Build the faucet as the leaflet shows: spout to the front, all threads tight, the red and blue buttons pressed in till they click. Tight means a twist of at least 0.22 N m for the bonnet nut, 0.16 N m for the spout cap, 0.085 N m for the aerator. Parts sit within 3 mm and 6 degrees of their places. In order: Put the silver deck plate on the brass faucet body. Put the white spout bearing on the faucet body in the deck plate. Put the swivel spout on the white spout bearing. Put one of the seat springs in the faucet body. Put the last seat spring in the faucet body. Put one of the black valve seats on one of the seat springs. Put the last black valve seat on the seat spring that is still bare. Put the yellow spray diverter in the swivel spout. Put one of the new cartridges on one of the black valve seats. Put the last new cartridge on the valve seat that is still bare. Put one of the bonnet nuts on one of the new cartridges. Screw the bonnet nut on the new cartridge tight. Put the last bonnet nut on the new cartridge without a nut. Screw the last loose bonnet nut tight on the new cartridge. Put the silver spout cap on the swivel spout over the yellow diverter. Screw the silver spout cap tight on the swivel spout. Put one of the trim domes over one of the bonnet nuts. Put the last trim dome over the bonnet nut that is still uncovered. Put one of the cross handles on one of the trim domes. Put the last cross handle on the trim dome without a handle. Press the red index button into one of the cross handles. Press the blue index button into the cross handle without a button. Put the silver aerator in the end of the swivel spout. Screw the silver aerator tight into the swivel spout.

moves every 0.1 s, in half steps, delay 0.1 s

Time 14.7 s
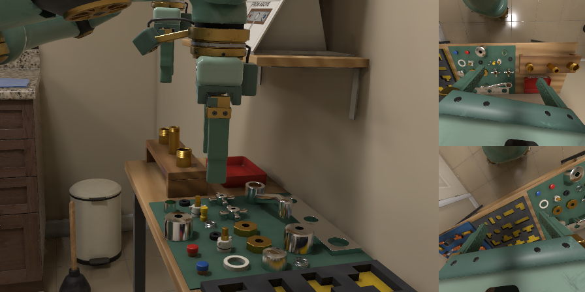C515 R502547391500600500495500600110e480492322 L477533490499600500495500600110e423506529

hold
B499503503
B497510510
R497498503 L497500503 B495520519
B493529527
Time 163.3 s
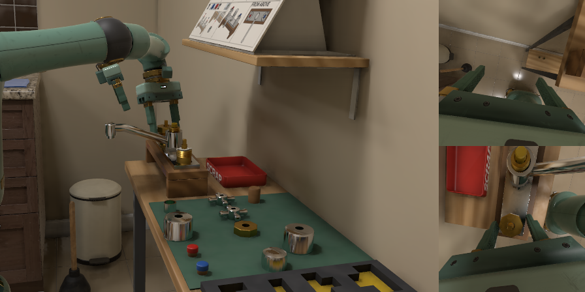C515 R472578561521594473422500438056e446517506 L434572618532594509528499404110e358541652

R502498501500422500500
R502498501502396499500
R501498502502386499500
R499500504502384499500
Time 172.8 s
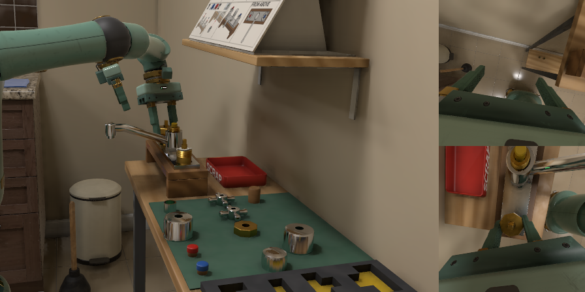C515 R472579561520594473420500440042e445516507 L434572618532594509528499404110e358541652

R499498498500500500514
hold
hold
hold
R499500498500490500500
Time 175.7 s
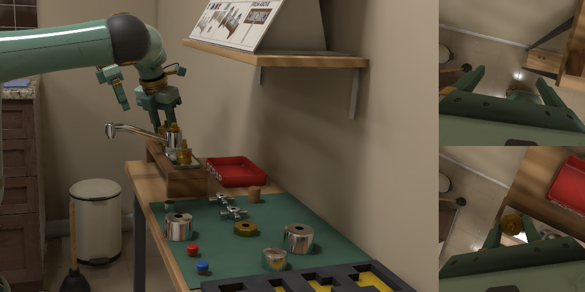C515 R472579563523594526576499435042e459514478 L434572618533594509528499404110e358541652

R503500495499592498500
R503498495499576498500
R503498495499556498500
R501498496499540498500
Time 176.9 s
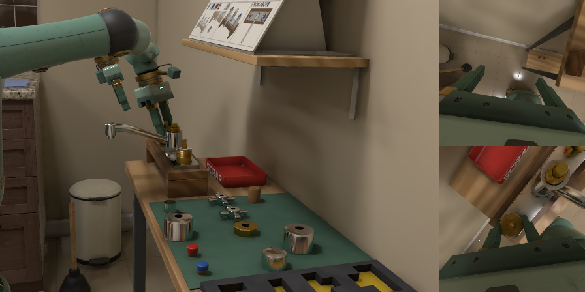C515 R472579562532594486461500408042e450513499 L434572618533594509528499404110e358541652

R501498496500534500500
R501498496500534500500
R501498496500534500500
R501498496500534500500
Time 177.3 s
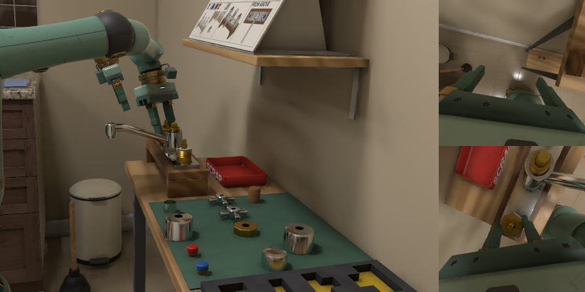C515 R472579562527594478438500422042e447514503 L434572618533594509528499404110e358541652

R501498496500532500500
R501498496500526500500
R501498496500514500500
hold
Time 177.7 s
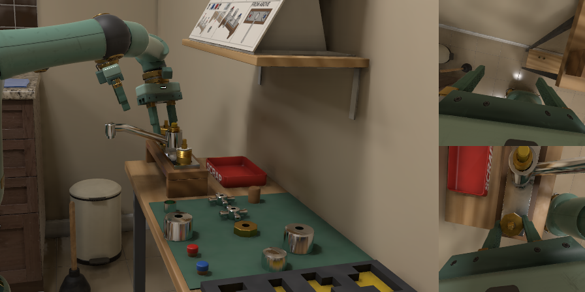C515 R472579561522594473422500437042e445516507 L434572618533594509528499404110e358541652

hold
R499498498
hold
hold
hold
R499498498500500500500
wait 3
R499498498500498500514
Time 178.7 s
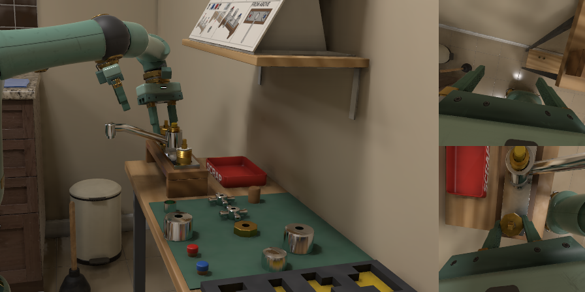C515 R472579561521594472419500441042e445516507 L434572618532594509528499404110e358541652

hold
R498500501500496500500
R500500500500474500500
R502498499500444500500
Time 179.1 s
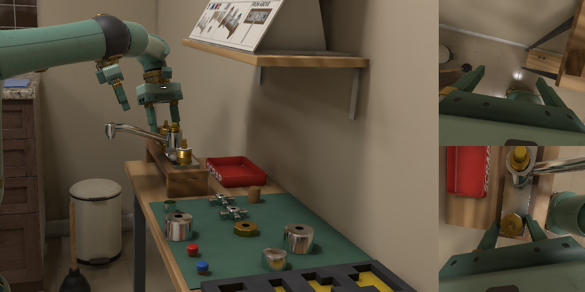C515 R472579561521594472420500440056e445516507 L434572618533594509528499404110e358541652

R504498501500416500500
R502500501501398502500
R501498502501406502500
R499498502502426499460
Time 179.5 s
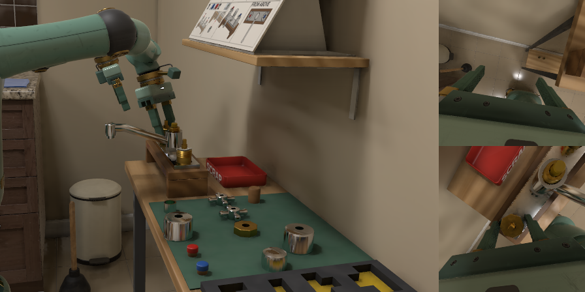C515 R473579562533594488468499405056e450512498 L434572618533594509528499404110e358541652

R498498501502458499460
R498500501500486500460
R498500499500500500490
R498500499500504500490
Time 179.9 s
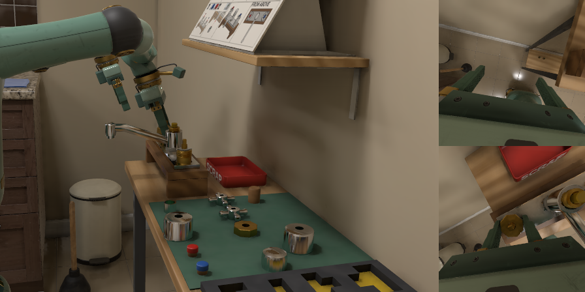C515 R473579562535594501504500400044e453511491 L434572618532594509528499404110e358541652

R499500498500514500490
R499498498501526502500
R499500496501534502500
R499498496500536500500
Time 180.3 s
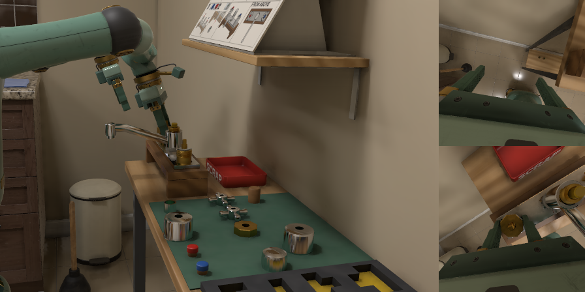C515 R473579562535594498494500400044e453512493 L434572618532594509528499404110e358541652

R499498498500538500500
R499498498500538500500
R499498498500536500500
R499498498500536500500
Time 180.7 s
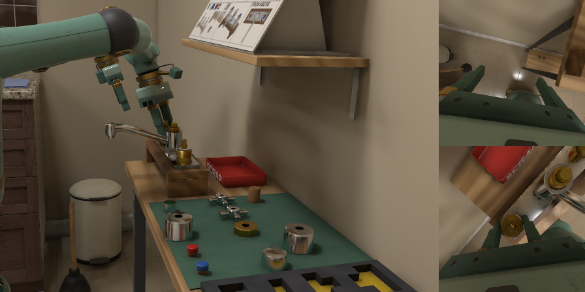C515 R473579562533594489469500405044e450512498 L434572618532594509528499404110e358541652

R499498498500536500500
R498498499499536498500
R498498499499536498500
R498498499500536500500
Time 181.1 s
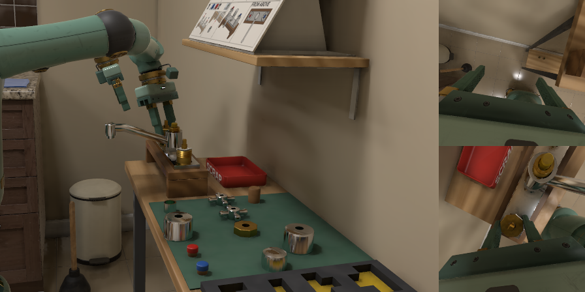C515 R472579561528594480441500419044e448513502 L434572618532594509528499404110e358541652

R498498499500534500500
R498498501500532500490
R499498498500498500490
R499498498500486500490
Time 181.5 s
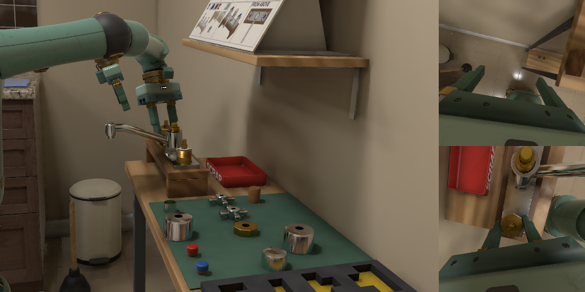C515 R472579561522594473423500437044e445515506 L434572618533594509528499404110e358541652

hold
hold
hold
R498498501500508500500
R498498499500514500500
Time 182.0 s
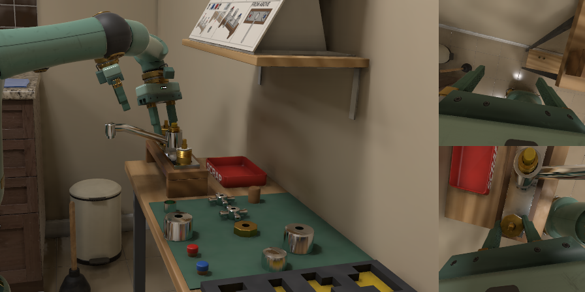C515 R472579561524594474427500432042e446514505 L434572618532594509528499404110e358541652

hold
hold
hold
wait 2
R498498499500504500515
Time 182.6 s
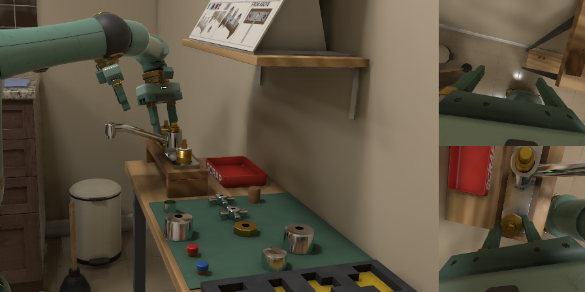C515 R472579561522594474424500435043e445515506 L434572618532594509528499404110e358541652

R498498499500504500512
hold
R500500500
R500492500
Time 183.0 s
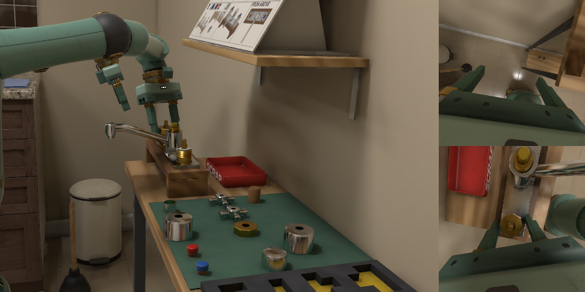C515 R472578561522594473423500436055e445515506 L434572618533594509528499404110e358541652

R499476498
R499464496500498500500
R499458490499494498500
R500458473501488498500
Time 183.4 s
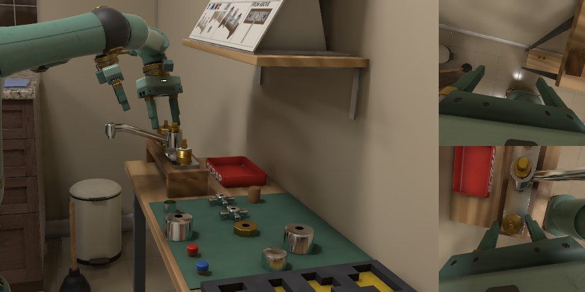C515 R472573561522594473423500436055e445512506 L434572618533594509528499404110e358541652

R502458451501480498500
R506460429501470496500
R510466412501460496500
R515476400501452496500
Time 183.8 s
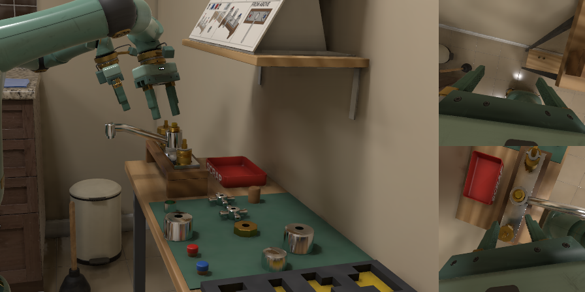C515 R473564549530593479437503422055e450503492 L434572618533594509528499404110e358541652

R518484399502446493500
R523494400502442491500
R525502401502440491500
R526510403502438493500
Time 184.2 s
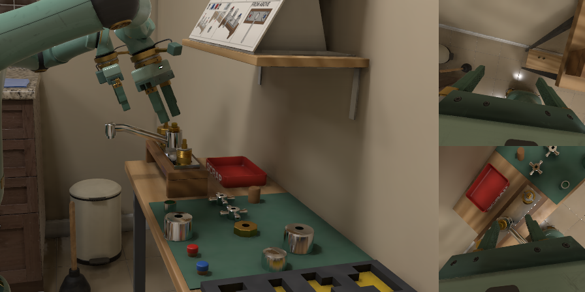C515 R477562529540592494469507405055e456498462 L434572618533594509528499404110e358541652

R527516407500436494500
R528520411502436491500
R529524414502436491500
R534528417502436491504
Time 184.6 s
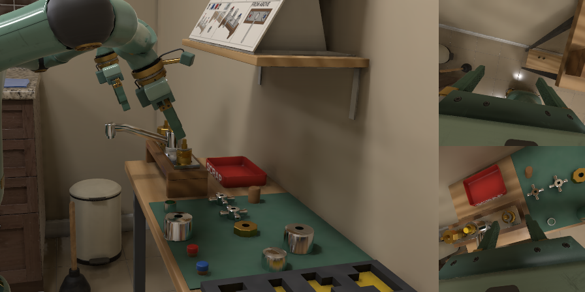C515 R483565509543589516518509402055e452505429 L434572618533594509528499404110e358541652

R537532418502436491500
R537536418502436493500
R539536420502436493497
R544538423504438491500
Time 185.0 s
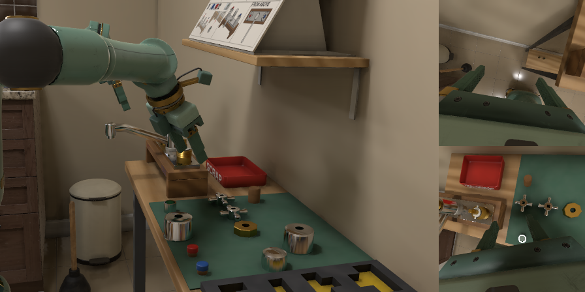C515 R492574488532586539568508427059e440517406 L434572617533594509528499404110e358541652

R548542423504442491500
R551542425504444491500
R555540430502448491500
R556536436502456493500
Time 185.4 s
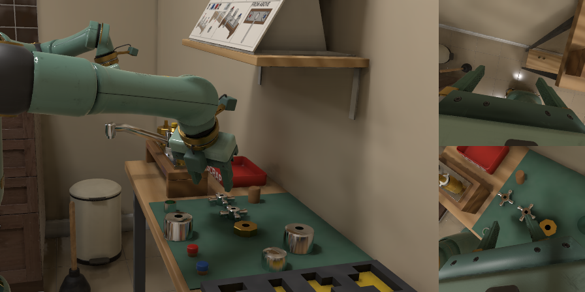C515 R504583471517583553593504463056e436524401 L434572617533594509528499404110e358541652

R555528444501464496500
R546520457501474496500e536508537
R534510473501484496500e525502530
R520502484499492496500
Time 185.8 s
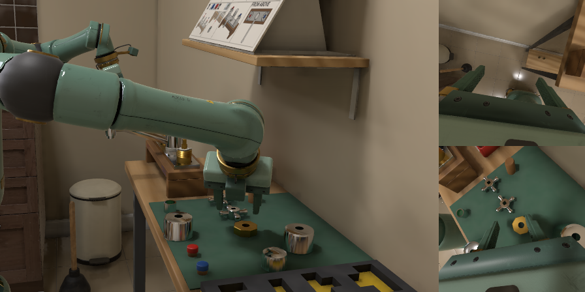C515 R515589460506582557599502486056e443527408 L434572617532594509528499404110e358541652

R508500491499496498500
R503500497
hold
hold
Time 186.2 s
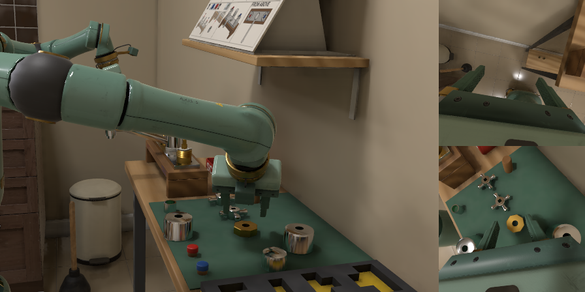C515 R517589459505582557599501489056e445528411 L434572617532594509528499404110e358541652

hold
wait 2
R500508500
R502516501499498498500
R502526501
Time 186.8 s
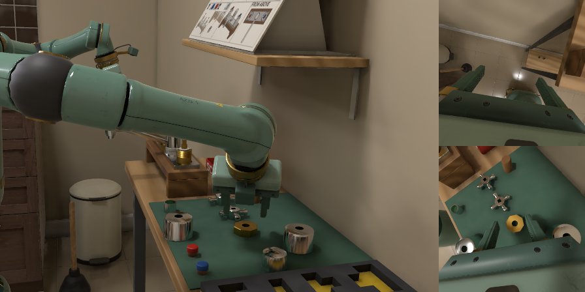C515 R517590459506582557599501489056e445528411 L434572618533594509528499404110e358541652

R502530501499498498500
R501528502
R500520500
R499510498
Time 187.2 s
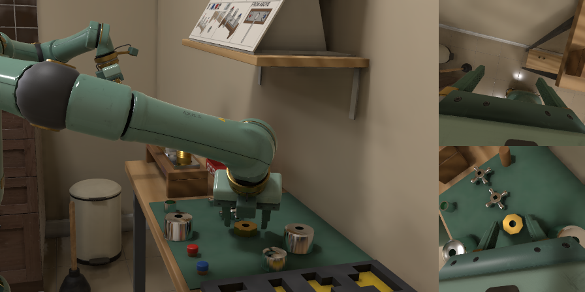C515 R517595459506582557600500491056e447531413 L434572617532594509528499404110e358541652

hold
hold
R498498501500500500460
R500500500500500500460
